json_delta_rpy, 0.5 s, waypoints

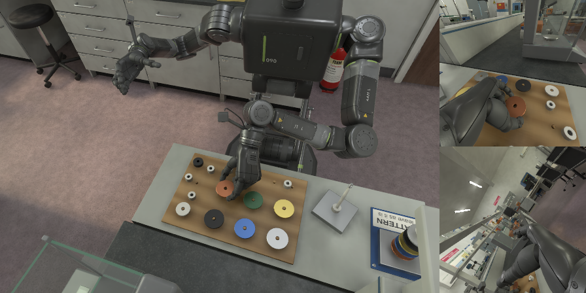R 378 -380 1044, 54 83 15, 83 -55 2, 96, tips 15 -12 123, 21 106 124, 4 106 125, -13 107 122, -28 104 102. L 564 -81 845, 30 -47 -83, -85 -52 -2, 32, tips 15 -14 125, 15 -78 125, 6 -45 65, -10 -41 58, -22 -41 53. Base. Camera 925 40 1513, -58 -21 -78, -28 96 -5

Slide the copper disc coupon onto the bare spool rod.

{"right": {"position": {"x": -0.1, "y": 0.2, "z": -0.1}, "rotation": {"roll": -0.1, "pitch": 0.0, "yaw": 0.0}}, "left": {"position": {"x": -17.7, "y": 99.0, "z": 58.7}, "rotation": {"roll": -0.1, "pitch": 0.0, "yaw": 9.0}, "grip": 0.18, "thumb": {"thumb_x": 0.0, "thumb_y": -8.0, "thumb_z": -1.0}, "index": {"index_x": 1.1, "index_y": 7.2, "index_z": -0.3}, "middle": {"middle_x": 0.0, "middle_y": 0.0, "middle_z": -0.1}, "ring": {"ring_x": 0.0, "ring_y": -0.1, "ring_z": -0.3}, "little": {"little_x": 0.3, "little_y": -0.1, "little_z": 0.0}}, "base": {"forward": -0.2, "left": 0.9, "turn_left": 0.0}}
